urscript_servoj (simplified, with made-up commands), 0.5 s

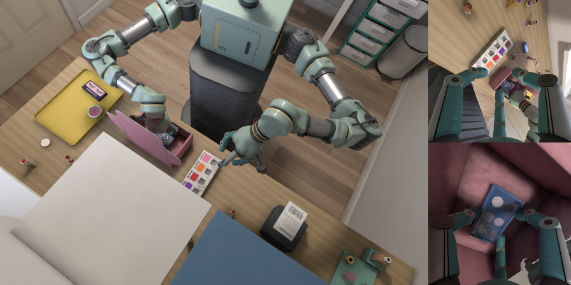R joints 79 36 -83 113 120 -114 -57, 449 -144 20, 0 0 -100, -99 16 0, 65, tips 0 -47 147, 32 21 146, -31 21 146. L joints 98 47 -73 113 122 -96 -100, 512 142 232, 34 -37 -87, 87 -22 43, 50, tips 0 33 147, 28 -17 147, -28 -16 147. Torso joints 254. Base. Camera 807 165 1035, -37 -9 -92, -40 91 7
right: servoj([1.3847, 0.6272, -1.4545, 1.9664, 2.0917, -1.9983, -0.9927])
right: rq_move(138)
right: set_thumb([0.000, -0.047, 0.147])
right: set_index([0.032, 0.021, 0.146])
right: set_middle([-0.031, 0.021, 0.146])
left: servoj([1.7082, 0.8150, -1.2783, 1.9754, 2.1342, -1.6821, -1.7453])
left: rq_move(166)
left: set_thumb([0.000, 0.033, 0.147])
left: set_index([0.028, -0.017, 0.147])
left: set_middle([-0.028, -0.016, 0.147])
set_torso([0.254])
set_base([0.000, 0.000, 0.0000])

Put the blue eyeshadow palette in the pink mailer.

right: servoj([1.3812, 0.6286, -1.4538, 1.9689, 2.0865, -1.9973, -0.9931])
right: rq_move(110)
right: set_thumb([0.000, -0.053, 0.147])
right: set_index([0.041, 0.025, 0.146])
right: set_middle([-0.041, 0.025, 0.146])
left: servoj([1.7073, 0.8154, -1.2777, 1.9747, 2.1350, -1.6810, -1.7461])
set_base([0.000, 0.000, -0.0001])
